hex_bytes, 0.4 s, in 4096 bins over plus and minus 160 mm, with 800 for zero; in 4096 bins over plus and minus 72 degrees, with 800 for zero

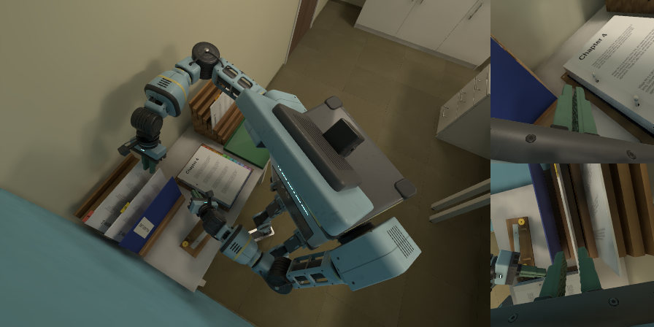R -301 792 405, -18 94 -28, -88 -3 48, 17. L -164 1007 397, -49 44 75, 80 58 18, 4. Base. Camera 1126, 5 87 48, 100 -6 0

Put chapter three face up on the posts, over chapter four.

82C8018707F37FB7FADFF800800800800800800F03800800800
